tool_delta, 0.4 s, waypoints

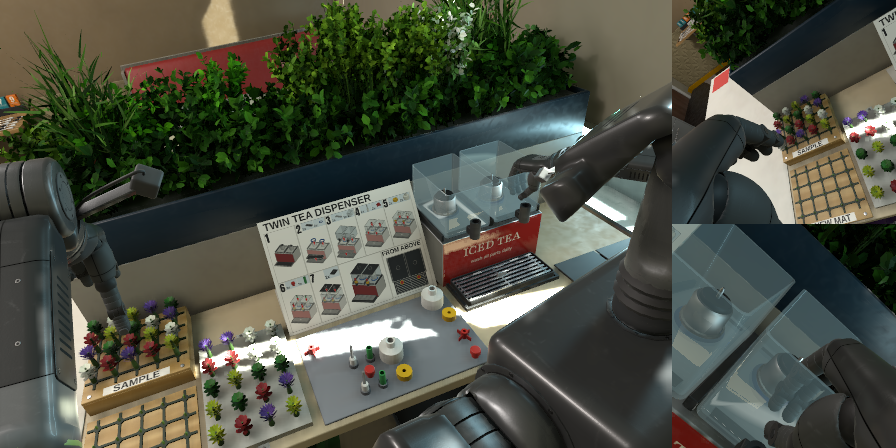R 387 636 982, -13 96 26, -45 -29 85, 6, tips 15 35 124, 22 57 125, 4 55 125, -12 53 121, -28 54 109. L -326 357 411, 0 100 0, 51 0 -86, 96, tips 15 12 123, 21 -106 124, 4 -106 125, -13 -107 122, -28 -104 102. Base. Camera 1670, -7 56 82, 99 13 0

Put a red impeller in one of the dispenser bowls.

R500500500500500500515t500494500i500509500m500510500r500512500l500514500 L500500500 B500500500
